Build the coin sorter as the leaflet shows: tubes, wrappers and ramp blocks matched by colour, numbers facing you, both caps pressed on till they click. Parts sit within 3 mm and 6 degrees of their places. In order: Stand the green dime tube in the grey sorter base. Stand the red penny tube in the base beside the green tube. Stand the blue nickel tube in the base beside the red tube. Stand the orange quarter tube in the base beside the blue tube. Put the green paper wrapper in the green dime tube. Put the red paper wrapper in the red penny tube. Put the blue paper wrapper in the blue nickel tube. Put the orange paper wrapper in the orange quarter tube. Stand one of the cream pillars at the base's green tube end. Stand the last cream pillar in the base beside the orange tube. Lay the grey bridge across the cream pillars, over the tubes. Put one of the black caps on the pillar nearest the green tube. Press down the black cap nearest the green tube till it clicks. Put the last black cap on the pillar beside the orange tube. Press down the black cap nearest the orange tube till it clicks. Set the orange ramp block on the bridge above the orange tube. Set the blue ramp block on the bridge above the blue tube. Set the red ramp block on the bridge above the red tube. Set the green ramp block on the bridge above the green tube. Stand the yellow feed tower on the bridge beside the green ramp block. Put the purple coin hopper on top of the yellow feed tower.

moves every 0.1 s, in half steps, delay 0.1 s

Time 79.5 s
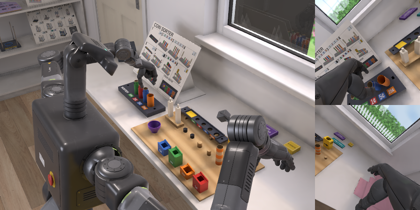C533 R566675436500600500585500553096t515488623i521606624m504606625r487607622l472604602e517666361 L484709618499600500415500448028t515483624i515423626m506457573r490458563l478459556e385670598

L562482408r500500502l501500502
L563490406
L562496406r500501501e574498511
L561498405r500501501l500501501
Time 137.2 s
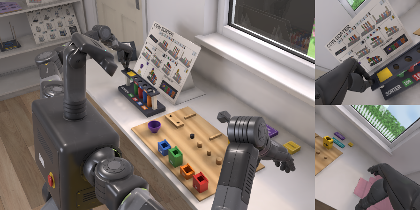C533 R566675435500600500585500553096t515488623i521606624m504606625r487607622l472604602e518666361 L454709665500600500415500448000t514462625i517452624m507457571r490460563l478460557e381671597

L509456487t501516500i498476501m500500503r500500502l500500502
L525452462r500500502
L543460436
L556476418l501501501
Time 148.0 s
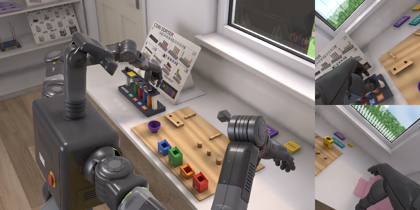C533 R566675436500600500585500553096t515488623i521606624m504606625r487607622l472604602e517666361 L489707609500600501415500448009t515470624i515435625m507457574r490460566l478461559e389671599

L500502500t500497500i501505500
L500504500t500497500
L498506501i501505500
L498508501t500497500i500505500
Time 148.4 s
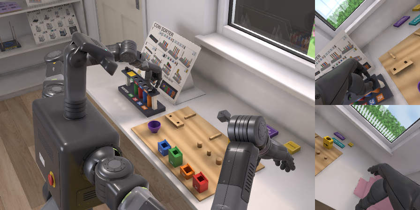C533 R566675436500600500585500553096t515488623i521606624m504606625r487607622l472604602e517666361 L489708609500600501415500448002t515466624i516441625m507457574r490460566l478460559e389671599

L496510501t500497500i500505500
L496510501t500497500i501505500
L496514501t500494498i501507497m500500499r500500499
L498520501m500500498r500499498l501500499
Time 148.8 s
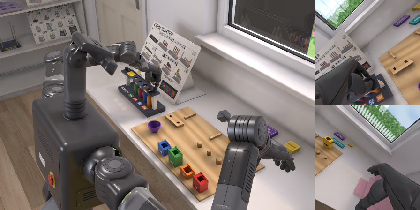C533 R566675436500600500585500553096t515488623i521606624m504606625r487607622l472604602e517666361 L488709609501600501415501448000t515464624i516445626m507457574r490460566l478460559e389672599

L497522503
L497524503t501494498m500500498r500499498l500500498
hold
hold
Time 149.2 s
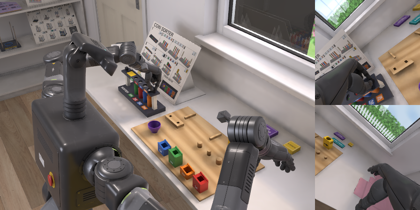C533 R566675435500600500585500553096t515488623i521606624m504606625r487607622l472604602e517666361 L489710609501600501415502448000t515464623i516444625m507457572r490459563l478460557e389672599

hold
L496524501
L496528501
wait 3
L496506501t500498499i500503499
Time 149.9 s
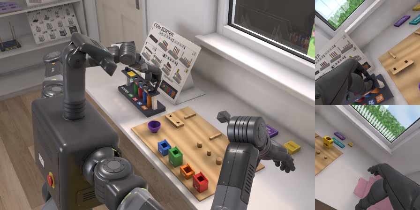C533 R566675435500600500585500553096t515488623i521606624m504606625r487607622l472604602e517666361 L489710609502600502415502448000t515464623i516444625m507457571r490459563l478460557e389672599

L498484499t500499500i500501500
L501470498t500501500i500499500
L503460495t500502500i500497500
L503460481t500509501i499490501m500500501r500500501l500500501
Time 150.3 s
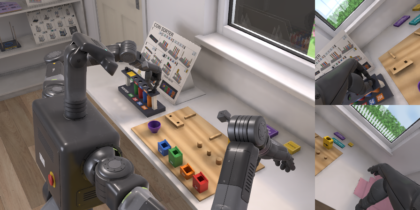C533 R566675436500600500585500553096t515488623i521606624m504606625r487607622l472604602e517666361 L489705609500600501415500448000t515464623i516444625m507457571r490459563l478460557e390671600

L508464467t500514501i499485501m500500502r500500502l500500502
L510474460t500515501i499484500e516490504
L511486464m499500502e518492503
L506494478r500501501l501500501e509492502
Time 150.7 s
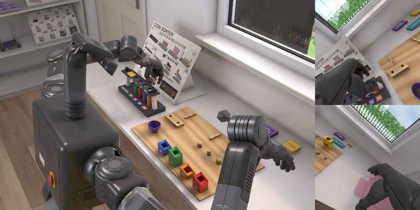C533 R566675436500600500585500553096t515488623i521606624m504606625r487607622l472604602e518666361 L490700602500600501415501448021t515478624i515428625m507457573r490459565l478461559e393669600

Li500498500e504498501
hold
L498500501498500501500
hold
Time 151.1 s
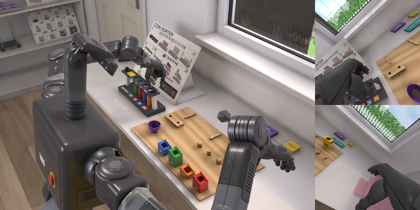C533 R566675436500600500585500553096t515488623i521606624m504606625r487607622l472604602e518666361 L491699601500600500415500447025t515482624i515425625m506457574r490460566l479461560e394669600

hold
Lt500501500i500498501m500500501
L498500501t500507501i501491502m500499511
Lt500518501i503482501m499488532
Lt501526499i506479499m498458546
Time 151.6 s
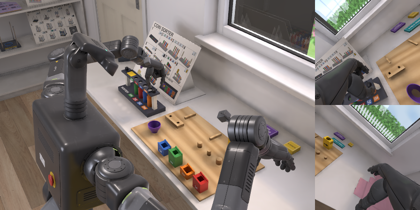C533 R566675436500600500585500553096t515488623i521606624m504606625r487607622l472604602e518666361 L491700601500600500415500448038t514489626i516415627m506456588r490460566l479461560e394669600

Lt501523497i506482498m501446538
Li505488498m502452517
Li503493498m502474502
Lt500502500m501489499
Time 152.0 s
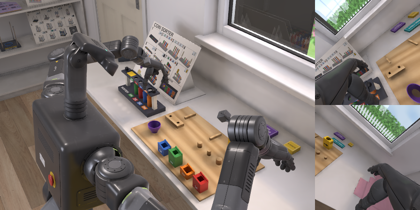C533 R566675436500600500585500553096t515488623i521606624m504606625r487607622l472604602e518666361 L491700601500600500415500448096t515511623i523396625m506398626r490460566l479461560e394669600

hold
Li500499500m500498500
Lt500495501i500502501m500501500
L503500487t500489501i500512501m500507500
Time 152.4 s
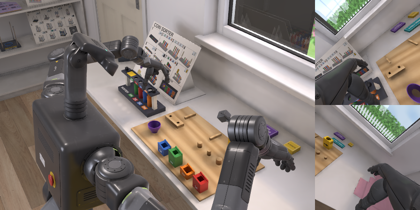C533 R566675436500600500585500553096t515488623i521606624m504606625r487607622l472604602e518666361 L491700601500600500415500447096t515512623i524394624m507394625r490460566l479461560e394669600

L508504469t500488501i500516501m500512500
L517508439t500487500i500513500m500512500
L524514415t500488500i500511500m500512500
L527516401t500494500i500506500m500512500
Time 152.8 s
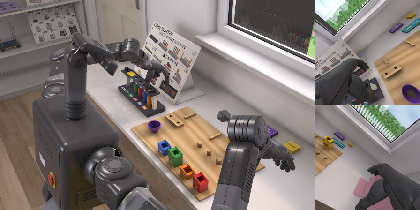C533 R566675436500600500585500553096t515488623i521606624m504606625r487607622l472604602e518666361 L493701592500600500415500447073t515497624i524411625m507407625r490460566l479461560e400670601

L529518395t500493500i500506500m500506500
L531518394m500505500e586502497
L531518394t500494500i500503500m500502500e592500494
L531516394t500501500i500501500m500501500
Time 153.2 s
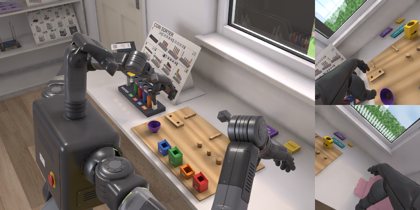C533 R566675436500600500585500553096t515488623i521606624m504606625r487607622l472604602e517666361 L500705570500600500415500447056t515489624i524418625m507416625r490460566l479461560e416671601

L529518393t500497500i500502500m500502500
L529518395t500501500i501500500
L531518392i501500500
L531518392t500501500i500499500e612504453
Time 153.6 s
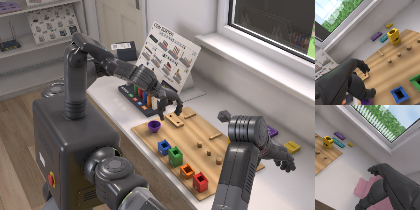C533 R566675436500600500585500553096t515488623i521606624m504606625r487607622l472604602e517666361 L507710545500600500415500447054t515488624i524419625m506418625r490460566l479461560e439674595

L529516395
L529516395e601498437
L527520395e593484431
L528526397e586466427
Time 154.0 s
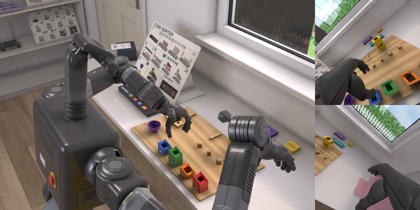C533 R566675436500600500585500553096t515488623i521606624m504606625r487607622l472604602e518666361 L514714522500600500415500447054t515488624i524418625m506418625r490460566l479461560e460672582

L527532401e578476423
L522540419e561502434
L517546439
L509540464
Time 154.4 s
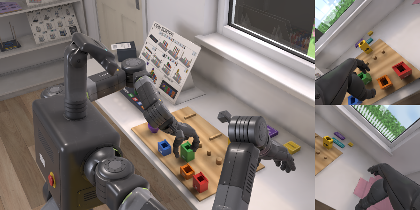C533 R566676435500600500585500553096t515488623i521606624m504606625r487607622l472604602e518666361 L519722505500600501415500447054t515488624i524418625m506418625r490460566l479461560e473671568

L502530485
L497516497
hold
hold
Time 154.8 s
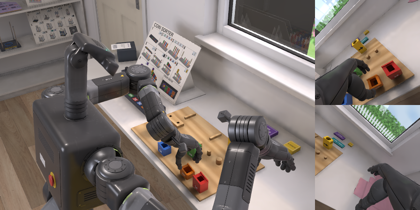C533 R566675436500600500585500553096t515488623i521606624m504606625r487607622l472604602e518666361 L519727503500600500415500447054t515488624i524418625m506418625r490460566l479461560e475674566

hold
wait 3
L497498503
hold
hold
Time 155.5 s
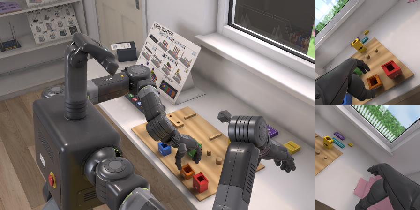C533 R566675436500600500585500553096t515488623i521606624m504606625r487607622l472604602e518666361 L519727503500600500415500447054t515488624i524418625m506418625r490460566l479461560e474674566

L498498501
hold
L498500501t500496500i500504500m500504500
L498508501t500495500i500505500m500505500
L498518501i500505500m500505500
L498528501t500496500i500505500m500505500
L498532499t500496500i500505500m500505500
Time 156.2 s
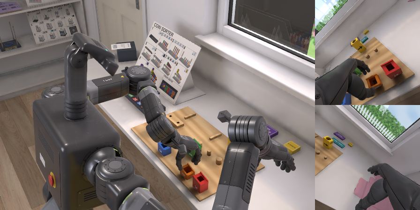C533 R566675436500600500585500553096t515488623i521606624m504606625r487607622l472604602e518666361 L519731503500600500415500447043t515483624i524424625m506424625r490460566l479461560e474677566

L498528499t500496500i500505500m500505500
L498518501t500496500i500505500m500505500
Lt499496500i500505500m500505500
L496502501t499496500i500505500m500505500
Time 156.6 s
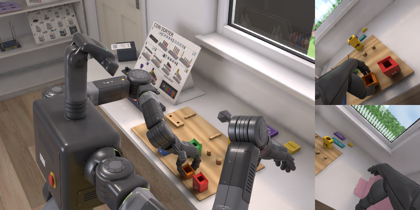C533 R566675436500600500585500553096t515488623i521606624m504606625r487607622l472604602e518666361 L519735503500600500415500448034t516479624i524430625m506430625r490460566l479461560e474679565

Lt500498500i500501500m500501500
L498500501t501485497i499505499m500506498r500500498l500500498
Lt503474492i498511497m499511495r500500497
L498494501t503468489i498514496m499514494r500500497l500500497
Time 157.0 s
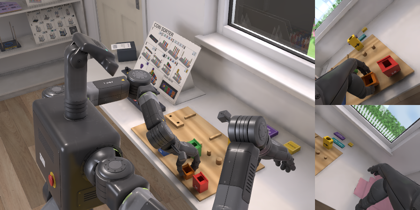C533 R566675436500600500585500553096t515488623i521606624m504606625r487607622l472604602e518666361 L519735503500600500415500447031t515478624i524431625m507431625r490460565l479461559e474679565

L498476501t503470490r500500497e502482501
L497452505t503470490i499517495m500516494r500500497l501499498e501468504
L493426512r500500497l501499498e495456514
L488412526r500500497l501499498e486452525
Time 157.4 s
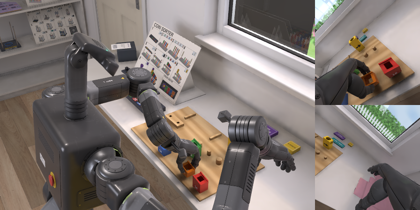C533 R566675436500600500585500553096t515488623i521606624m504606625r487607622l472604602e518666361 L519729504500600500415500447030t516476624i524431625m507431625r490460561l479460556e474674567

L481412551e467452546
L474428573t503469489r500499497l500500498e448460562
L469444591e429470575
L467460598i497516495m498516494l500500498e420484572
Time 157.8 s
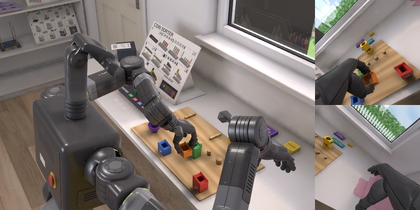C533 R566675436500600500585500553096t515488623i521606624m504606625r487607622l472604602e518666361 L516713515500600500415500448030t515477624i525432625m507431625r491460558l479459553e464666579

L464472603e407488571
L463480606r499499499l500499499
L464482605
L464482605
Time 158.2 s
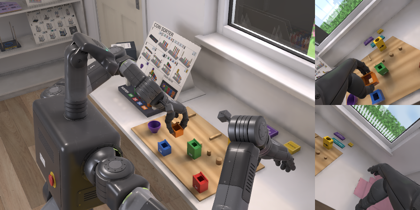C533 R566675436500600500585500553096t515488623i521606624m504606625r487607622l472604602e518666361 L509707537500600500415500448030t516476624i523431625m506432625r490459557l479459552e443664593

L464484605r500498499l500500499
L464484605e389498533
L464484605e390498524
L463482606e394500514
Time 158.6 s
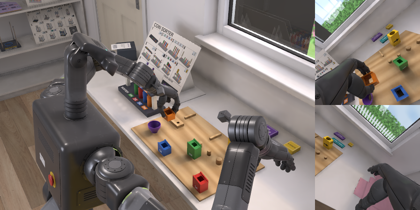C533 R566675436500600500585500553096t515488623i521606624m504606625r487607622l472604602e518666361 L502704559500600500415500448030t516476624i523431625m506432625r490457556l478459551e420665600

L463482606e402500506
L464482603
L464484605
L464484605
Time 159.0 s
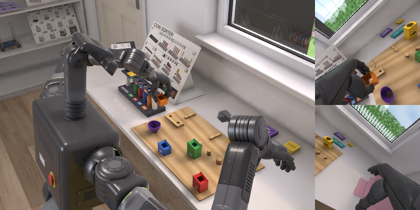C533 R566675436500600500585500553096t515488623i521606624m504606625r487607622l472604602e517666361 L495701581500600500415500448030t516476624i523431625m506432625r490457556l478459551e401665601

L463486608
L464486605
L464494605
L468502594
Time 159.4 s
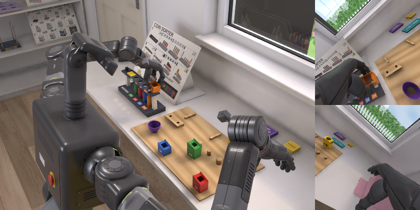C533 R566675436500600500585500553096t515488623i521606624m504606625r487607622l472604602e517666361 L487698606500600500415500448030t516476624i523431625m506432625r490457556l478459551e389666599

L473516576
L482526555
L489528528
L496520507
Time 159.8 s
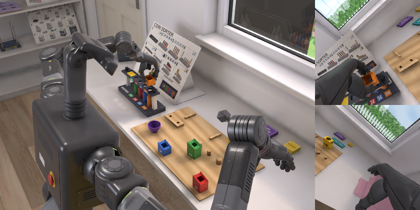C533 R566675436500600500585500553096t515488623i521606624m504606625r487607622l472604602e517666361 L483703618500600500415500448030t516476624i523431625m506432625r490457556l478459551e385668598

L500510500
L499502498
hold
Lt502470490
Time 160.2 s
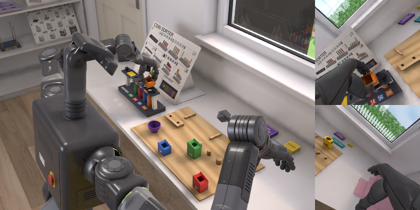C533 R566675436500600500585500553096t515488623i521606624m504606625r487607622l472604602e517666361 L483705618500600500415500447030t515477624i523431625m506432625r490457556l478459551e384668598

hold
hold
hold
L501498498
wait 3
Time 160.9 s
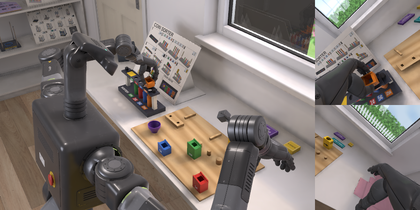C533 R566675436500600500585500553096t515488623i521606624m504606625r487607622l472604602e517666361 L483705618500600500415500447030t515477624i523432625m506432625r490457556l478459551e385668598

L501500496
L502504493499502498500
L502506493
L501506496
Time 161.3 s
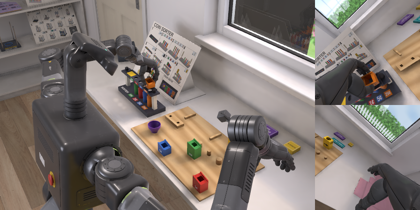C533 R566675436500600500585500553096t515488623i521606624m504606625r487607622l472604602e517666361 L484706617501600500414501448030t515477624i523432625m506432625r490457556l478459551e385669598

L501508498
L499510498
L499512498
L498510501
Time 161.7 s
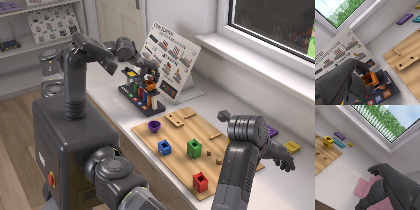C533 R566675436500600500585500553096t515488623i521606624m504606625r487607622l472604602e517666361 L484708616501600500414500448030t515477624i523432625m506432625r490457556l478459551e384669598

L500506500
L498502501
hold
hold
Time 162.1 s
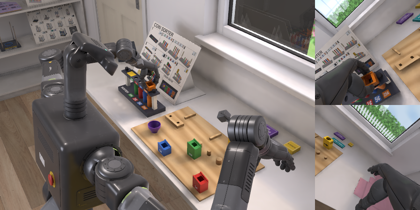C533 R566675436500600500585500553096t515488623i521606624m504606625r487607622l472604602e517666361 L484709616501600500414501448030t515477624i523432625m506432625r490457556l478459551e384669598

hold
L499500498t501477493i499513496m500512496
L500502500t500492498i500504499m500504499
Lt500501500i500499500m500499500
Lt500501500i500498500
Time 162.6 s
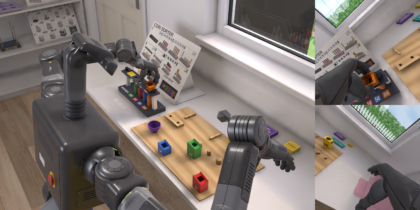C533 R566675436500600500585500553096t515488623i521606624m504606625r487607622l472604602e517666361 L484709616501600500414501448033t515479624i524430625m506430625r490457556l478459551e384669598

L498500499t500501500i500498500m500498500
L498494499t500501500i500498500m500498500
L498478499t500505500i500495500m500494500r500501501l500501501
L499458498t500510500i500490500m500490500r500501502
L502434491t500508500m500491500r500502506l500501504e511482503
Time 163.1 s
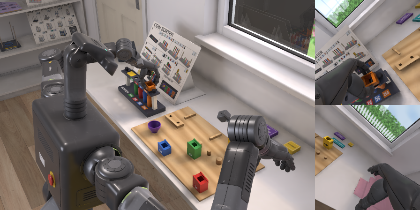C533 R566675436500600500585500553096t515488623i521606624m504606625r487607622l472604602e517666361 L484707616501600500414500448041t515482624i524426625m506426625r490457556l478459551e385669598

L504422478r500501504e516478504
L509436456t500501500r500501507l501501506e516482504
L512464437
L517496417r500501504l501501504
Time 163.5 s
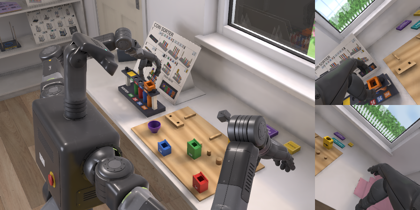C533 R566675436500600500585500553096t515488623i521606624m504606625r487607622l472604602e517666361 L485694610501600500414501448054t515488624i524419625m506419625r490459563l478461557e388665599

L519520402
L519534395
L519536395
L519536393e552500509
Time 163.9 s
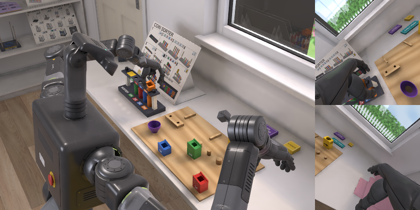C533 R566675436500600500585500553096t515488623i521606624m504606625r487607622l472604602e517666361 L489698590501600500415501448054t515488624i524419625m506419625r490460566l479461559e394666600

L519534393e564500507
L519534395e578502504
L521534395e589504500
L519536395499498502500e602506495
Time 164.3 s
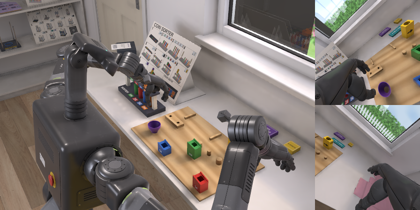C533 R566675436500600500585500553096t515488623i521606624m504606625r487607622l472604602e518666361 L493706568501600500415501448054t515488624i524419625m506419625r490460566l479461559e410666601

L519536395e611510488
L520538397500500500500e613516480
L517542404e609522472
L512546424e588526472
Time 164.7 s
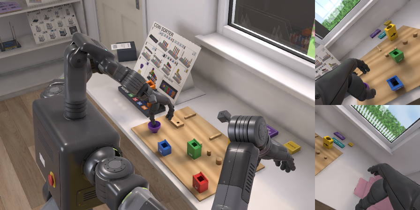C533 R566675436500600500585500553096t515488623i521606624m504606625r487607622l472604602e517666361 L497714546500600500415500448054t515488624i524419625m506419625r490460566l479461559e433669597

L506548446
L503540472
L499528490
L498514499
